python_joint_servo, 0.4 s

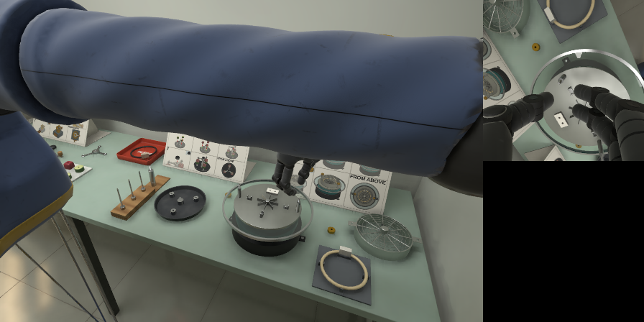R joints 117 91 -126 124 -77 -14 -26, 521 -606 238, 18 -7 -98, -83 52 -19, 26, tips 0 -25 176, 15 24 178, -15 24 178. Torso joints 913. Base. Camera -156 -699 725, 79 31 -53, 37 -93 0
arm.servo_j([2.048, 1.592, -2.196, 2.173, -1.340, -0.251, -0.458])
arm.gripper.move(0.026)
arm.move_thumb(0.000, -0.025, 0.176)
arm.move_index(0.015, 0.024, 0.178)
arm.move_middle(-0.015, 0.024, 0.178)
torso.move(0.913)
base.move(0.000, 0.000, 0.000)

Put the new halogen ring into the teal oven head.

arm.servo_j([2.068, 1.661, -2.179, 1.933, -1.390, -0.159, -0.983])
arm.gripper.move(0.027)
arm.move_index(0.015, 0.023, 0.178)
